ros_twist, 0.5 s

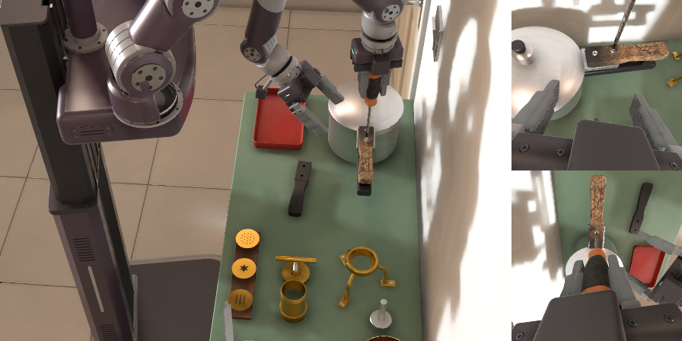R 511 -70 302, 0 0 -100, -100 -4 0, 30. L 434 -11 177, 66 -35 -67, -47 -88 -1, 94. Base. Camera 185 -1315 1534, 4 65 -76, 100 -9 -2

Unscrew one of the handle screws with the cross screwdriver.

right_twist: {linear: {x: 0.002, y: -0.003, z: -0.012}, angular: {x: -0.01, y: -0.01, z: -1.51}}
right_gripper: {position: 0.021}
left_twist: {linear: {x: 0.000, y: 0.000, z: 0.000}, angular: {x: 0.00, y: 0.00, z: 0.00}}
left_gripper: {position: 0.094}
cmd_vel: {linear: {x: 0.000, y: 0.000}, angular: {z: 0.000}}
